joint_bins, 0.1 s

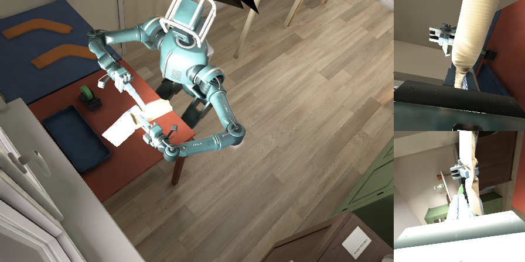R joints 87 23 -65 99 -61 36 -116, 429 130 329, -2 99 -15, 1 -15 -99, 1. L joints 104 70 -103 93 5 65 -1, 465 206 273, 3 -100 1, 1 -1 -100, 16. Torso joints 252. Base. Camera 858 762 1331, -44 -29 -85, -73 66 16

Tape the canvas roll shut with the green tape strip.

123 129 128 130 126 125 124 0 128 128 128 128 128 128 128 20 128 128 128 128
